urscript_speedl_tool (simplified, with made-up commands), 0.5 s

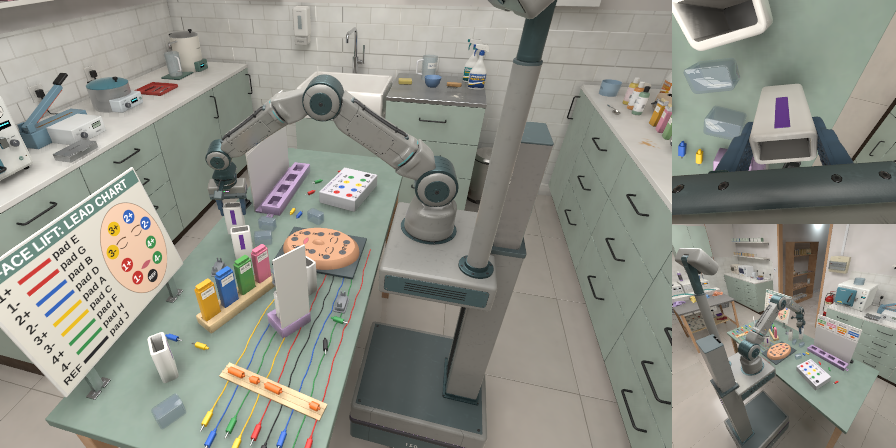R -344 725 1097, -2 98 18, -100 -1 -7, 58. Base. Camera 831, -1 58 81, 100 1 0

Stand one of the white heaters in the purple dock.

speedl(in_tool([-0.188, -0.166, -0.089, -0.17, 0.00, -0.97]), a=5)
rq_move(145)
set_base([0.000, 0.000, 0.000])
